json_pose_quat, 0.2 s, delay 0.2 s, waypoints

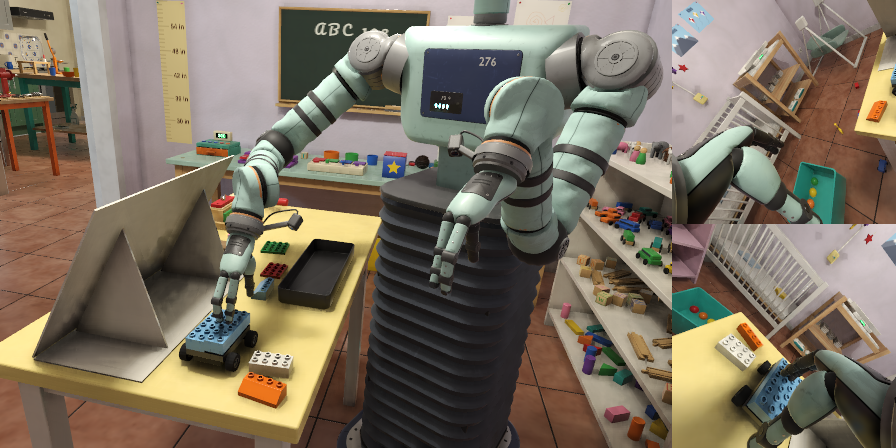R 511 -174 76, 0 -1 -100, 92 39 0, 76, tips 13 -7 104, 18 79 107, 4 83 105. L 470 172 244, 0 0 -100, -100 0 0, 81, tips 13 10 103, 18 -89 104, 3 -90 105. Base. Camera 938 341 457, -75 -57 -33, -61 79 5
{"right": {"position": [0.511, -0.174, 0.076], "rotation": [0.005, 0.552, 0.834, -0.003], "gripper": 0.076, "thumb": [0.013, -0.007, 0.104], "index": [0.018, 0.079, 0.107], "middle": [0.004, 0.083, 0.105]}, "left": {"position": [0.470, 0.172, 0.244], "rotation": [0.000, 0.707, -0.707, -0.001], "gripper": 0.081, "thumb": [0.013, 0.010, 0.103], "index": [0.018, -0.089, 0.104], "middle": [0.003, -0.090, 0.105]}, "base": [0.000, 0.000, 0.000]}

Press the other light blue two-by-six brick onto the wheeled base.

{"right": {"position": [0.509, -0.174, 0.074], "rotation": [0.000, 0.551, 0.834, -0.004], "gripper": 0.056, "thumb": [0.013, 0.008, 0.105], "index": [0.018, 0.071, 0.105], "middle": [0.004, 0.073, 0.105]}, "left": {"position": [0.471, 0.173, 0.244]}}
